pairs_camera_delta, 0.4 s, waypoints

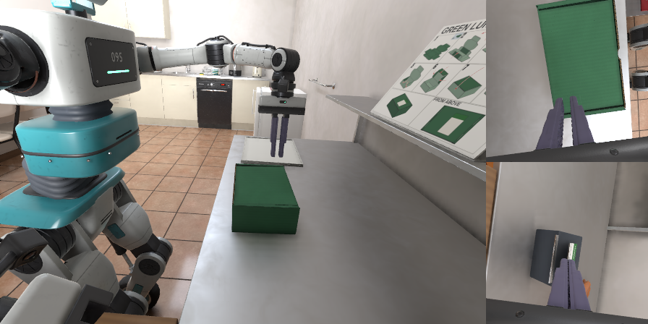R -36 209 211, 78 52 36, 62 -70 -34, 0. L 103 -29 731, -4 95 31, -100 -4 -1, 12. Camera 398, 5 -92 -39

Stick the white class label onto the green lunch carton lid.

R: position x=-6 y=-56 z=-23 grip=+1 | L: position x=+0 y=+0 z=+0
